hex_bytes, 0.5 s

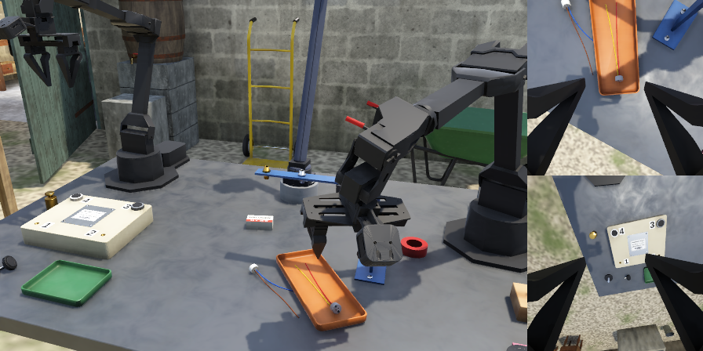R -458 184 1003, 3 100 -2, 90 -4 -43, 66. L 117 380 602, -12 95 30, 99 8 15, 66. Camera 507, 0 38 92, 100 1 0

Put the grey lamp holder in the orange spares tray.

done
